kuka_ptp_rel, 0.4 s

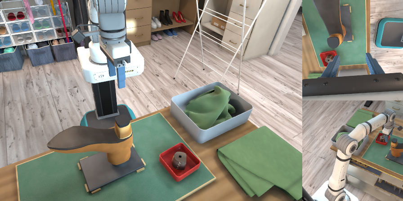R joints 5 23 82 0 74 77, 620 -51 324, 1 0 -100, -99 -13 -1, 62. Torso joints 471. Camera 1139 -157 679, -70 30 -64, 37 93 3

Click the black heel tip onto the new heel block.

PTP_REL {A1 0.04, A2 -0.73, A3 0.92, A4 0.00, A5 -0.22, A6 -0.05}
